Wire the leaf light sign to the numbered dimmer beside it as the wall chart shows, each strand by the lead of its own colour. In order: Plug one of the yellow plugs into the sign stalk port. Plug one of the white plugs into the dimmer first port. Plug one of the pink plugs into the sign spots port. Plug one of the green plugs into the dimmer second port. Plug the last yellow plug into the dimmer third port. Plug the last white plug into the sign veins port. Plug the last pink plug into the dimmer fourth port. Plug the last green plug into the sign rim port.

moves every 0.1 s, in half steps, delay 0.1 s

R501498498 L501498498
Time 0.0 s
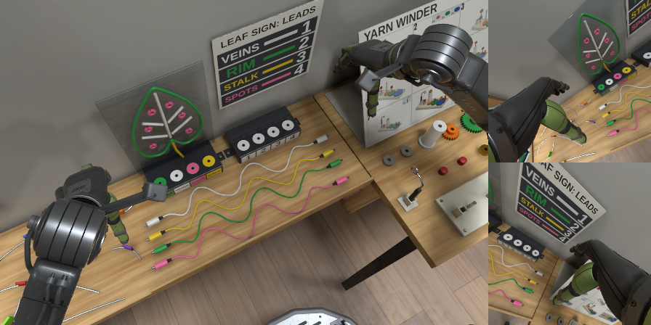C564 R555655366501600500458501591096t515488623i521606624m504606625r487607622l472604602e625651328 L443657305500600500543499410096t515512623i521394624m504394625r487393622l472396602e427648224

R501494498 L501492498
R501480498e500482500 L501480498e500484500
R501464498e500466500 L501464498e500466500
R501450498e500456500 L501452498e499456502
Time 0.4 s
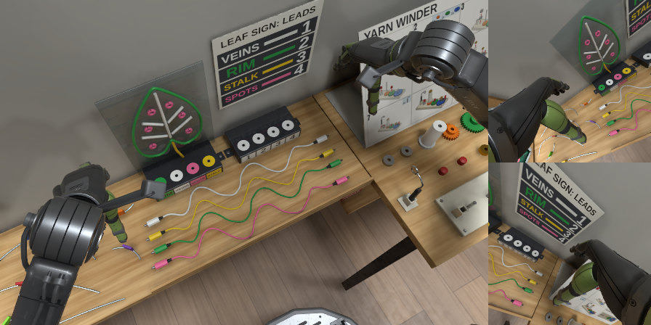C564 R555651366501600500458501591096t515488623i521606624m504606625r487607622l472604602e624647328 L443652305500600500543499410096t515512623i521394624m504394625r487393622l472396602e427644224

R504452497e497458501 L502450496e500458504
R504456497e497460501 L504454497e500460504
R501460498e497464501 L503460499e501464503
R501464498e497466501 L501464498e501466503
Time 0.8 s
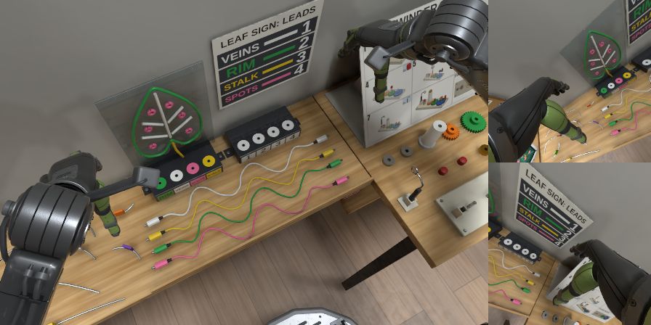C564 R555642366501600499458501591096t515488623i521606624m504606625r487607622l472604602e624638329 L443643305500600500543499410096t515512623i521394624m504394625r487393622l472396602e427635225

R501468498e500470500 L501468498e500470500
R501468498e500470500 L501470498e500472500
R501468498e500470500 L501470498e500470500
R501472498e501472498 L501474498e498472499
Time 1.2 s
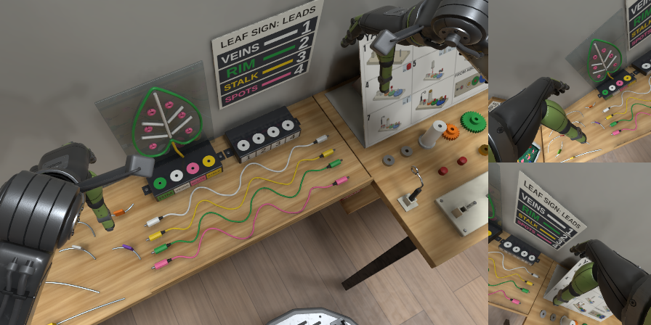C564 R555635366501600499458501591096t515488623i521606624m504606625r487607622l472604602e624631329 L443636305500600500543499410096t515512623i521394624m504394625r487393622l472396602e427628224

Re503484499 L502484496e500482496
hold
hold
L503498499
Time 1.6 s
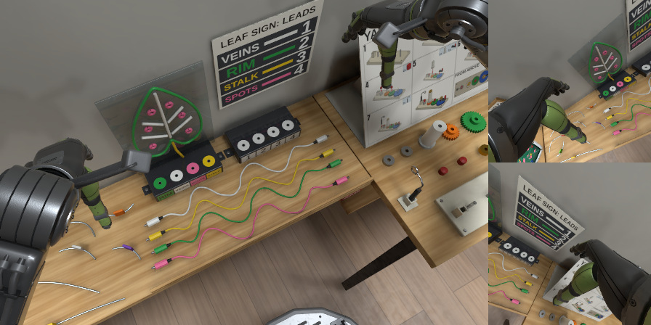C564 R555634366501600500458501591096t515488623i521606624m504606625r487607622l472604602e625629328 L443635305501600500543499410096t515512623i521394624m504394625r487393622l472396602e426626224

hold
B499500500
B490500503
L502496496 B477499507
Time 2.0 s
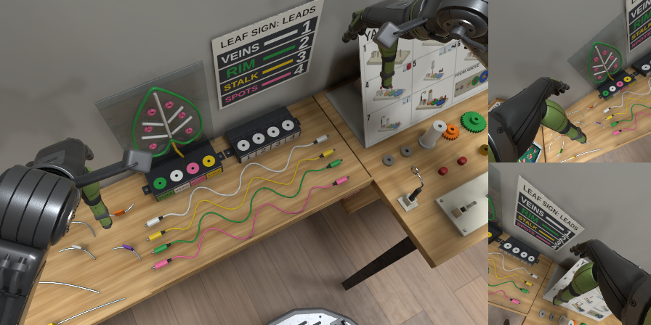C564 R555634366501600499457501590096t515488623i521606624m504606625r487607622l472604602e625629327 L443635305501600499544499410096t515512623i521394624m504394625r487393622l472396602e427626222

B468498510
B469498509
B481499505
hold
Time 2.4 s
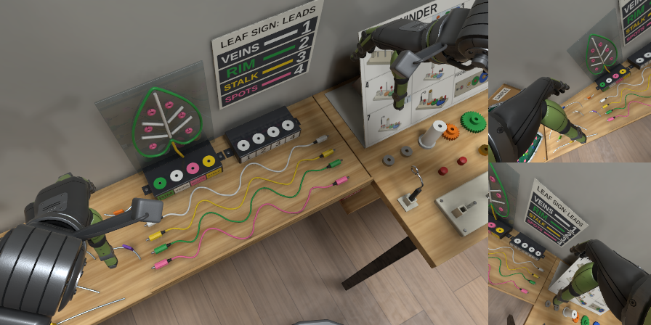C564 R559632352500600501455499589096t515488623i521606624m504606625r487607622l472604602e628629318 L449633287500600501546501411096t515512623i521394624m504394625r487393622l472396602e433626208

hold
hold
hold
hold
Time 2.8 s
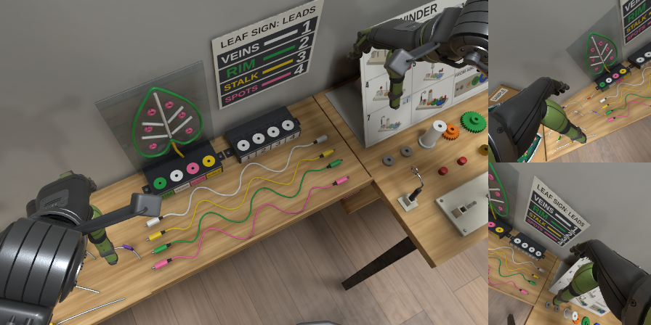C564 R556634357501600499455502589096t515488623i521606624m504606625r487607622l472604602e628629319 L446636293501600499546499411096t515512623i521394624m504394625r487393622l472396602e433626210

hold
hold
hold
hold
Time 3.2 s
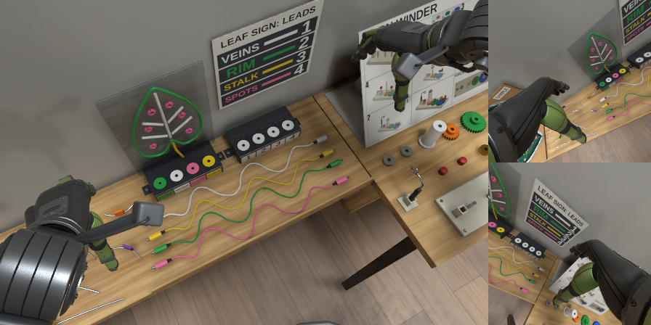C564 R557633355501600500455501589096t515488623i521606624m504606625r487607622l472604602e628629319 L447635291500600500546500411096t515512623i521394624m504394625r487393622l472396602e433626209

hold
L502496496m500503500
Li498500500m500520498r500513502l500503502
Li496500500m500547483r500546492l502524507
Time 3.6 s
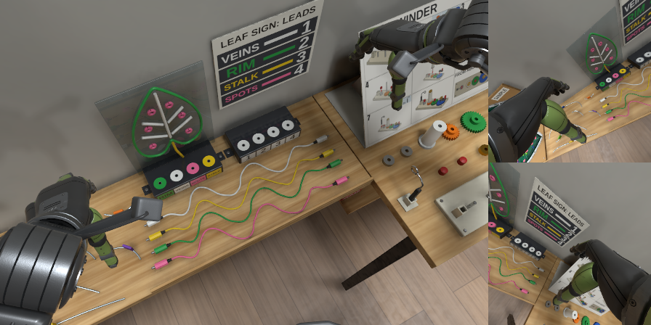C564 R557633355501600500455501589096t515488623i521606624m504606625r487607622l472604602e628629319 L447635291501600499546499411096t515512623i521394624m504399625r488395622l472396602e433626209

Li495500500m502556459r502562468l506556494
Lm502541454r503551450l507562465
R501498498 Li498500500m502517466r502523453l505539452
Lr501504474l501510465
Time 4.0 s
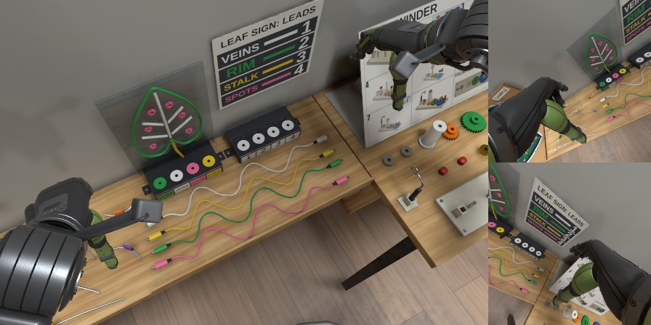C564 R557633355501600500455501589096t515488623i521606624m504606625r487607622l472604602e628629319 L447635291500600500546499411071t515512623i516396624m506456579r490460576l479462575e433626209

Lr500500491l500498486
Lr500499497l501500496
Rm500497500 Ll501500498
Ri498500500m500480498r500487501l500497502 Lr500500499l500500498
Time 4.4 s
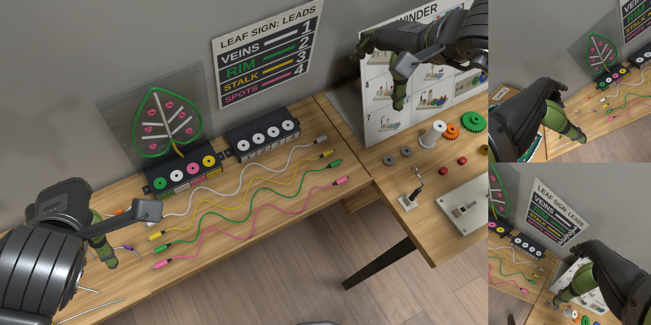C564 R557633355501600500455501589096t515488623i521606624m504606625r487607622l472604602e628629319 L447634291500600500546499411072t515512623i516395624m506457575r490460566l479461561e433626209

Ri496500500m501453483r500460494l502476507 Ll500500499
Ri495500500m502444459r502439468l506444494
Rm502459454r503448451l507438465
Ri498500500m502483466r502474452l505460454
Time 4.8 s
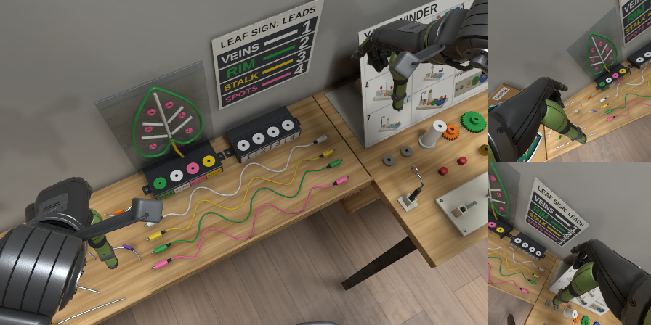C564 R557633355501600500455501589072t515488623i516604624m506545583r490542584l478541586e628629319 L447635291500600500546499411072t515512623i516395624m506457575r490460566l479461560e433626209

Rr501494473l502489463
Rr500500490l500500487
Rt500502501i499498501r500500497l500501494 Lt500498501i500502501
R500506500t500511501i499489501 L502506501t500488501i500511501
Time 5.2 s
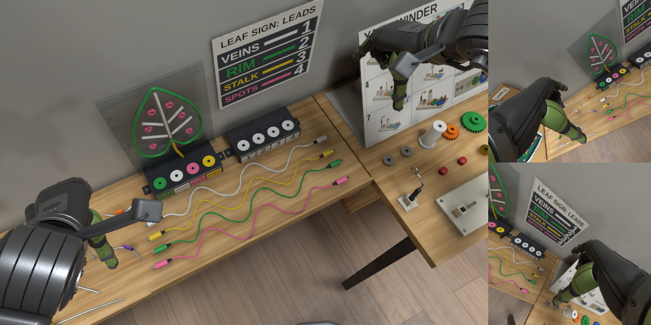C564 R557633355501600500455501589071t515488623i515605624m507543575r490540567l478538562e628629319 L447635291500600500546499411071t515512623i516395624m506457575r490460566l479461560e433626209

R498518504t500512501i500488501 L504518505
R494540511502498496500t500513501i500488500 L504540514498500504500t500487501i499514501
R489564517506498494500i500489500 L507562522496500507500i499513500
R484584521509496487500t500504499i500487500 L509582530494500515500t500495498i500513500
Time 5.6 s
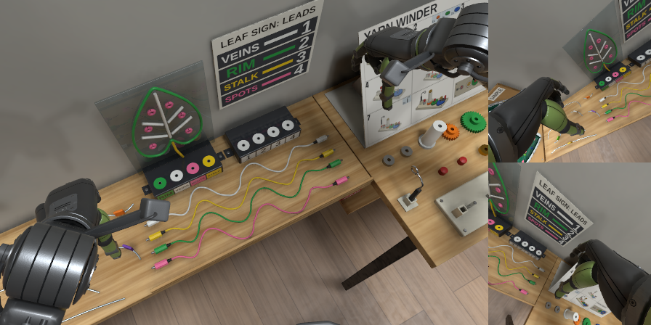C564 R556642357503600501454501589048t515503626i515589625m507543575r490540566l478539559e629633318 L448643294498600498546499411049t515497625i515411626m506457575r490460566l479461560e433629210

R481594522514492482500t500502498i500487500 L512592533490500522500t500491500i500511500
R480598521517490477500t500508499i500488500 L513596534489502526500t500489500i500512500
R481600519519490474500t500511500i500488500 L514596533487502529500t500488500i500512500
R482596517520490475500t500511500i500488500 L513594530486500531500t500491500i500512500e523528551
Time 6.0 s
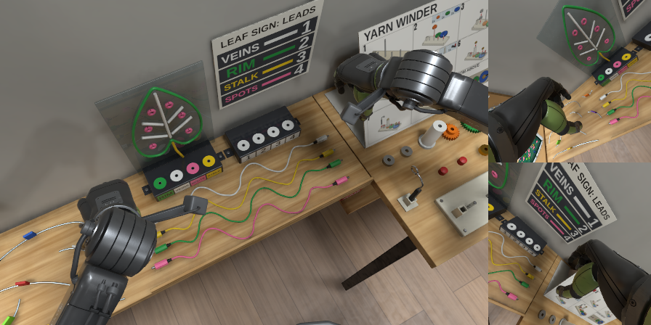C564 R552664363520597513448499586034t515510624i515574625m507543575r490540566l478539559e626640318 L450664301480597489545500411030t515487625i515426625m506457575r490460566l479461560e436637218

R483594516521490473500t500511500i500493500 L512590529486500531500t500491500i500505500e526526553
R485588515521490473500t500510500i500495500 L511584526486500531500t500491500i500505500e529528552
R484582512520488472500t500510500i500497500e470518500 L510580524486502531500t500490500i500504500e532530551
R486574509520488472500t500510500e470500505 L510574519486502531500t500494499i501510498m500500499r500500499l500500499e534528547
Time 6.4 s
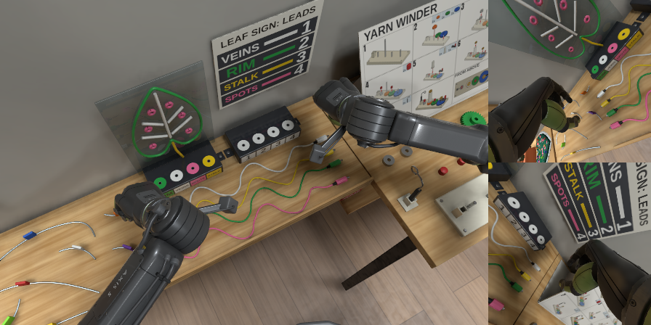C564 R549683367538588529441498581017t515522625i515565625m507543575r490540566l478539559e620646318 L451683307458588479544500410016t515476625i515434626m506457575r490460566l479461560e442643229

R489566508521490473500t500508498i501490497m500500499r500500499e467490507 L509566516485502533500t500499500i500502500r500499500
R491558504520490475500t500501500i500499500r500501500e465490506 L507560513486500531500t500491498i501508498
R494552503517490477500t500506499i501494499e466494504 L507554508488500527500t502476492i503520492m500500497r500499498l501500498
R496542503511494483500t502518495i503485495m500500497r500501498l501501498e469494504 L506542506492500519500t500499500i500499500m500500501r500501500l501500500
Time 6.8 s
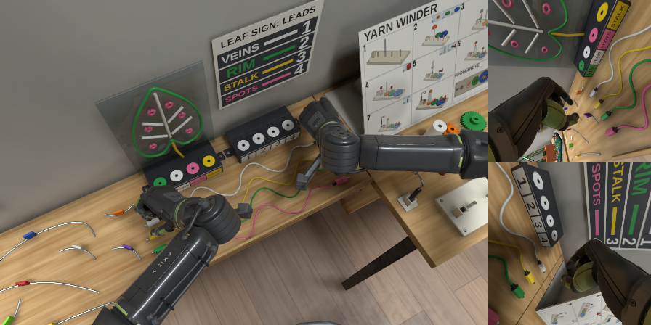C564 R548696370551574544435499576009t515528624i516561625m507543574r490540566l478539559e613644319 L452697310439574470544500410000t516465623i516445623m506457573r490459566l479461559e450648239

R498534499506498492500t500499500i500502500m499500500r500500501l501500500e476494503 L504532502497502510500t500505502i499491503
R499518497t499496501i498508502r500499501e487492502 L501518498
R501504498500500500500l500500501 L499506497i499494501r500500501l500500501
R501498498m500500501
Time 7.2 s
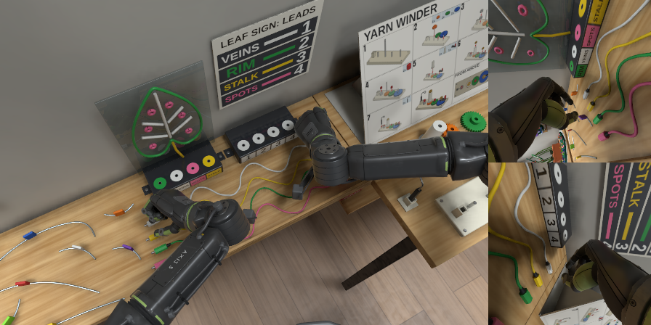C564 R547701370553571547434500575007t515531624i515562625m506543574r490540566l479539559e610642320 L452701310436570470543500410008t515470624i516437626m506457575r490460566l479461559e452650240

hold
Ri500501500
hold
L501496498
R502496496 L502494496
R502494496
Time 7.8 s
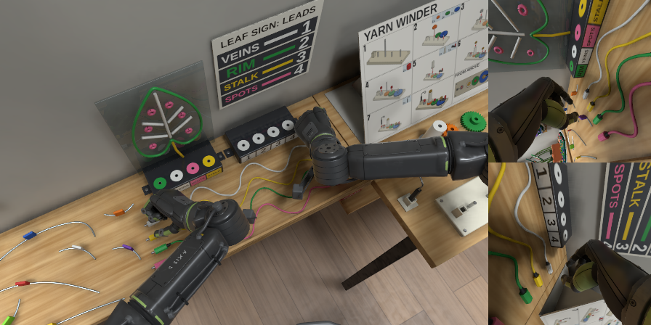C564 R547701370553571547434500575009t515530624i515563625m506543574r490540566l479539559e610642320 L452701310436571470543500410009t515470625i515436625m506457575r490460566l479461560e452650240

hold
hold
hold
R501512498e493498501 L499508497500498500500
R504526497500502500500e486496501 L500520496
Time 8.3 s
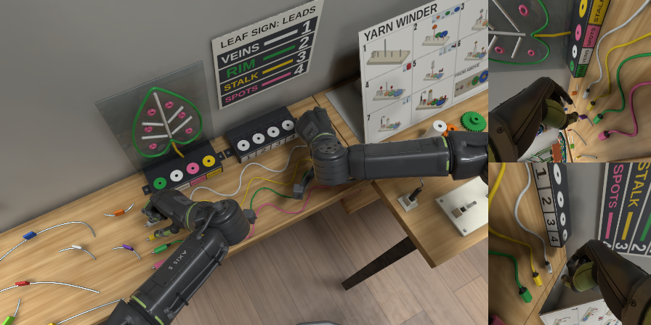C564 R548701370553571547434500575009t515530624i515563625m506543574r490540566l479539559e610642320 L452701310436571470543501410009t515470625i515436625m506457575r490460566l479461560e452651240

R503534499e482504499 L500528496498498499500
R501534498500502500500e480506499 L499528497498496499500
R502532496500502500500e480506499 L501526498
R501524498e482504499 L503522499
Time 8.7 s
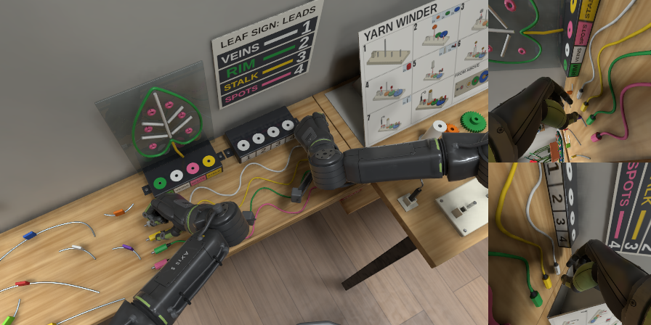C564 R548709370554571546435500576009t515530624i515564625m506543574r490540567l479539559e607642320 L452707310437571467546499411009t515470625i515436625m506457575r490460566l479461560e454653240

R499516497e488496501 L502516496
R499508497e486494501 L502512496
R500502496500504500500e488492501 L499508497
R500498491500508500500e479496500 L501506498
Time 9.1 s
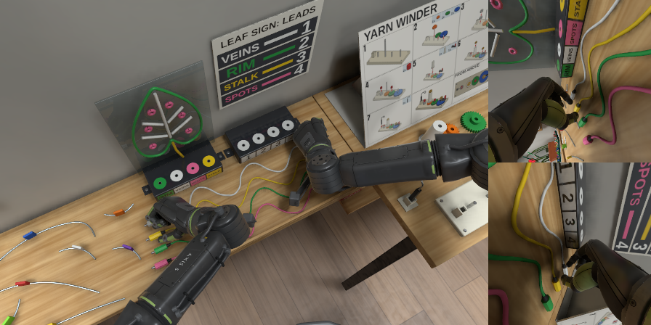C564 R548713370554571545436500577009t515530624i515564625m506543574r490540567l479539559e604641320 L452711309437571467546499411009t515470625i515436625m506457575r490460566l479461560e455655240

R498498490500516500500e471500498 L501506498
R497498494500524500500e459502496 L501506498
R499502497500524500500e459496496 L499510497
R501502498500520500500 L501510498
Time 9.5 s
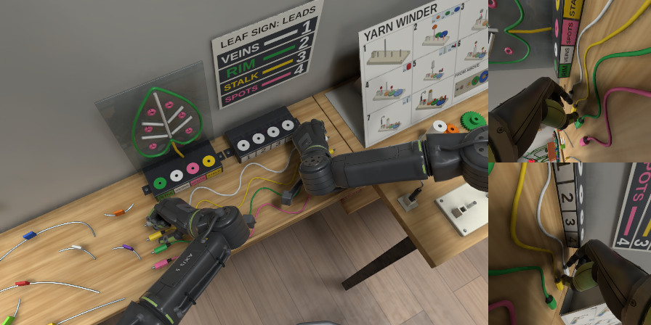C564 R548713368560571537447500585009t515530624i515564625m506543574r490540567l479539559e597640319 L452713309437571467546499411009t515470625i515436625m506457575r490460566l479461560e455656240

R501502498500512500500 L502506496
hold
hold
hold
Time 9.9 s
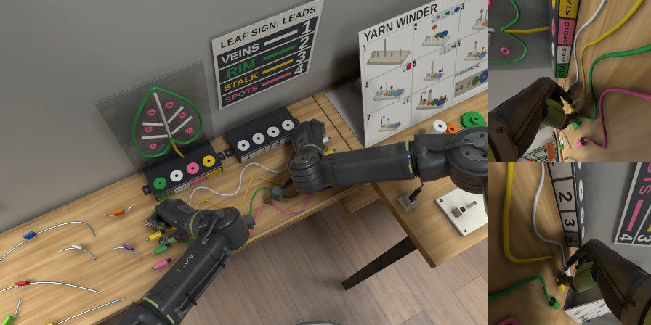C564 R548713368562571533453500588009t515530624i515564625m506543574r490540567l479539559e595641319 L452714309437571467546500411009t514470624i515436625m506457575r490460566l479461560e455656240

Li500500501
hold
R501500498 Lt501501500
R501502498
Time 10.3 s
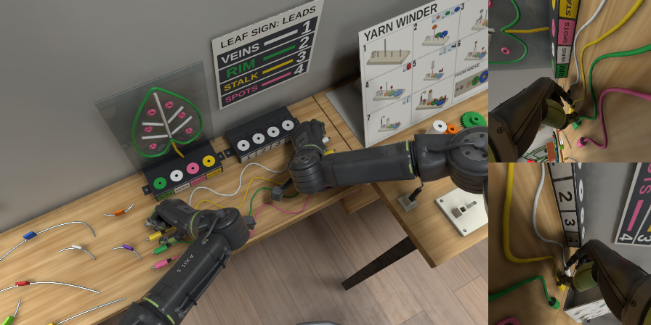C564 R548714368562571533453500588009t515530624i515564625m506543574r490540567l479539559e595641319 L452714309437571467546500411008t515470624i515436626m506457575r490460566l479461560e455656240

hold
hold
Rt501500500
R503500499 Li500500499
R504500502t501500501 L499500497
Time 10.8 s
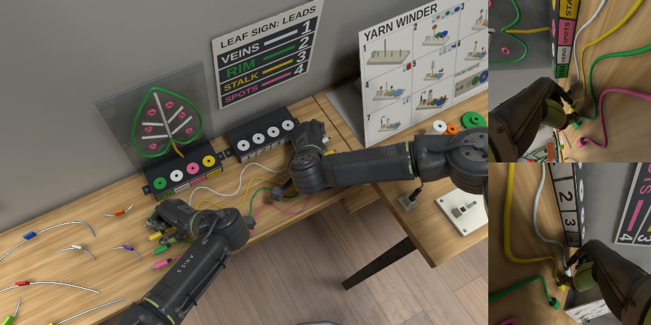C564 R548714368562571533453500588009t514530624i515563625m506543574r490540567l479539559e595641319 L452714309437571468546500411009t515470624i515436626m506457575r490460566l479461560e455656240

Rt501504500i501495500 Lt501495500i501506500
R504500502 L497500496t500495500i500504500
R504502500t501506500 Li500504500
Rt500505500i500494500 Lt500495500i501507500
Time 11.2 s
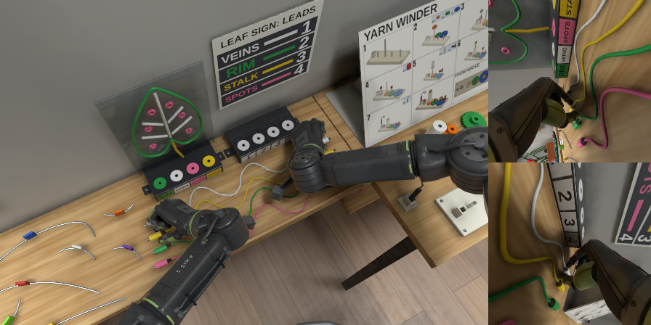C564 R548714369562571534453500588004t515533624i516561626m506543574r490540567l479539559e595641319 L452714309437571468546500411004t515466624i515439626m506457575r490460566l479461560e455656240

R505502498t500502500 L500502496t500499500i500502500
Rt501503499i501495499r500500499 Lt501495498i501507497m500500499r500500499l500500499
Rt501508497i501491496m500500498r500501498l500500498 Lt501489496i502511495m500500497r500500497l500500497
Rt502514495i503486494m500500497r500500497l501500497 Lt502486495i503515494l501500497
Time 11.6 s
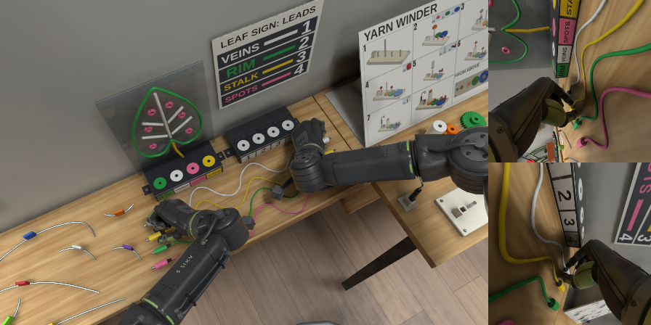C564 R548714369562571534453500588002t515534624i516559626m506543574r490540566l478539559e595641319 L451714309437571468546500411002t515465624i516441625m506457574r490460565l479461559e455656240

R502496496t502514495r500500497 L502496496m500500497r500500497
R500488496t502514496i503485495m500500497r500500497l501501497 L504488497m500500497r500500497l501499497
R494472494497500505500m500500497r500500497 L507472504504498493500t501488496m500500497r500500497
R485454494494502515500t501509497i501490496m500500497r500500497l500500498 L511454513510498485500t501492498i501509497m500500497r500500497
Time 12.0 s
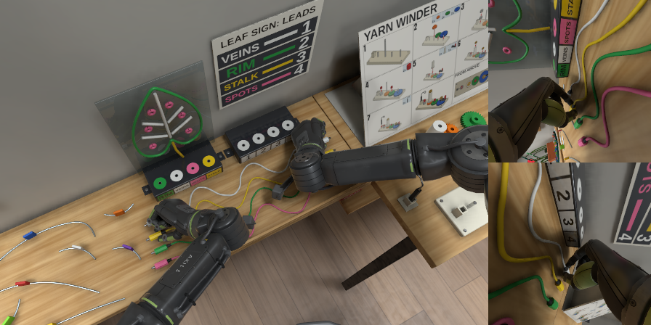C564 R547710368560573532453500588001t515535624i517558626m506544570r490540562l479540555e596639319 L453711310440573468546500411001t515465624i517441625m506456570r490460561l479460555e454655240

R479446493489504528500t501506498i500493498m500500497r500500497l500500498 L516446517518496475500t500496499i500506498m500500497r500500497l500500498
R472450492484506539500m500500497l500500498 L517450523523496465500m500500497
R468454492483506545500i500494498m500500497r500501498l500501498 L520456527527496458500t501495498m500500497r500499498l500499498
R462460491481504549500l500501499 L521460532527494458500m500499498l500499499e485492485
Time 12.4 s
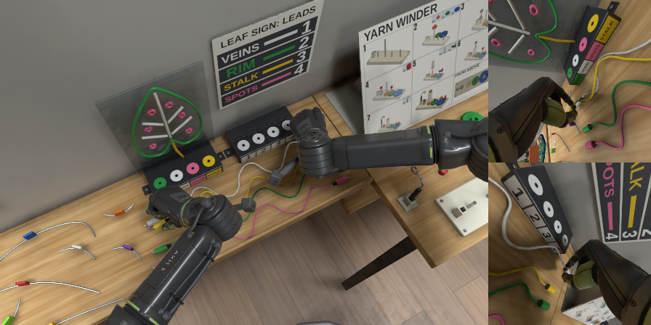C564 R541702367541588522457497590002t515534624i516558626m506544567r490540559l479540553e603634321 L457702315459589479549502413002t515466624i516441625m506456566r490460559l479460553e451653237

R458464489481506549500 L524464536529494459500e490494490
R456466490482506547500m500501499r500502499 L527466539530494457500i501505499r499498500
R454470489482506547500 L528472540528496456500
R451474490481506549500 L529476543527496458500
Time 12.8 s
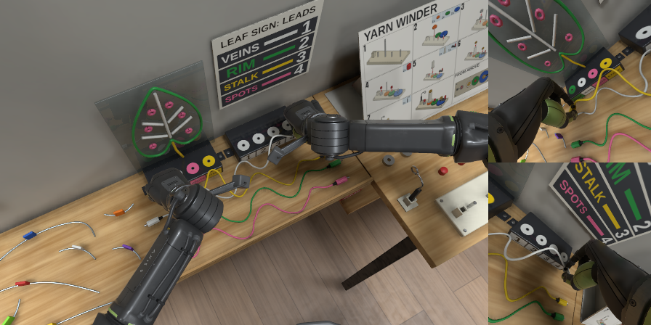C564 R528695364503600506463495593002t515534624i516559625m506545565r490542558l478541552e609634321 L464695326495600501554504416003t515466624i516441626m506455565r490458558l479459552e449653235

R449480489481504549500 L529478543529494459500
R450484491482504547500 L529482543530494457500
R452488492482506547500 L526488544530494457500
R454490493481506549500 L525492543527494458500t501494499i501507498e511524497
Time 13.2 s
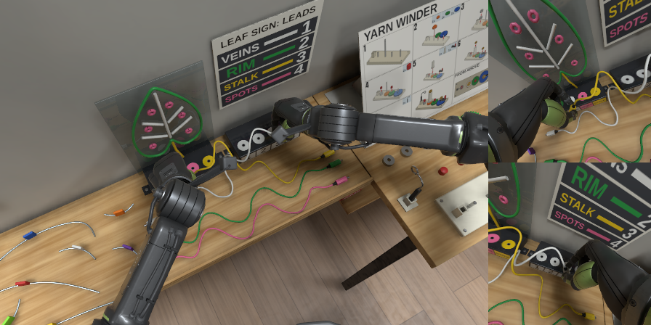C564 R517692362472596495468496594002t515534624i516559625m506545565r490542558l478541552e612639320 L471692336522596520559503419003t515466624i516441626m506455565r490458558l479459552e451658233

R455496494481506549500t501508498i501493498 L523496542527496458500r500500499e514526496
R460502499482506547500 L519500540530496457500i501506498e516532495
R463506501484504543500 L517508536527494462500e520534497
R465512502486504535500t501507498i501492498 L512512536521494468500t501492498i501508497m500500499e522528505
